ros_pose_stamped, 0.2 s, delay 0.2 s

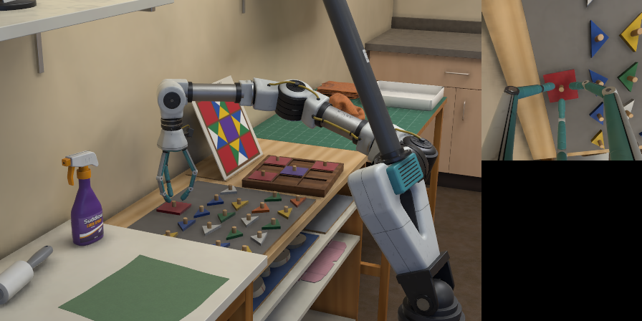R 754 68 808, 0 0 -100, -87 49 0, 34, tips 0 -23 200, 21 12 199, -20 12 199. Base. Camera -508 1644 1590, 52 -79 -32, -84 -55 0
pose: {position: {x: 0.7542, y: 0.0680, z: 0.8076}, orientation: {x: 0.503, y: -0.864, z: 0.001, w: 0.000}}
gripper: {position: 0.0345}
thumb: {thumb_x: 0.0000, thumb_y: -0.0234, thumb_z: 0.1997}
index: {index_x: 0.0208, index_y: 0.0121, index_z: 0.1993}
middle: {middle_x: -0.0203, middle_y: 0.0117, middle_z: 0.1992}
base: {forward: 0.0000, left: 0.0000, turn_left: 0.000}

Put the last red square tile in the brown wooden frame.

pose: {position: {x: 0.7554, y: 0.0682, z: 0.7886}, orientation: {x: 0.503, y: -0.864, z: 0.001, w: 0.000}}
gripper: {position: 0.0085}
thumb: {thumb_x: 0.0000, thumb_y: -0.0094, thumb_z: 0.1997}
index: {index_x: 0.0112, index_y: 0.0068, index_z: 0.1994}
middle: {middle_x: -0.0102, middle_y: 0.0055, middle_z: 0.1999}
base: {forward: -0.0001, left: 0.0001, turn_left: 0.000}
